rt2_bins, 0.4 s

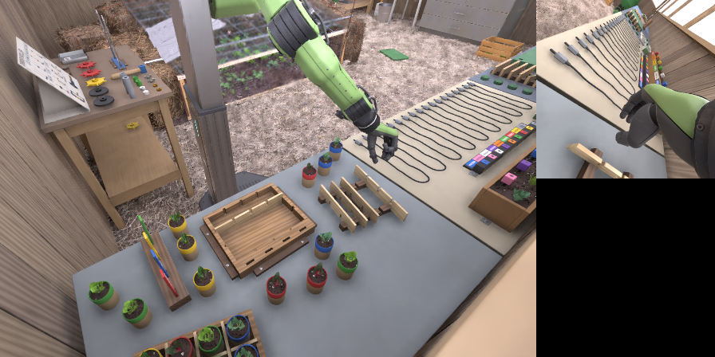R 310 -589 910, 2 -33 -94, 100 -1 2, 26, tips 15 26 124, 24 67 125, 6 67 125, -10 41 66. Base. Camera -309 -1059 1485, 30 66 -69, 90 -43 -2

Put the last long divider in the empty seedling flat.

0 97 99 115 136 128 131 188 128 128 128 128 128 128 128 128 128 128 128 128 128 128 128
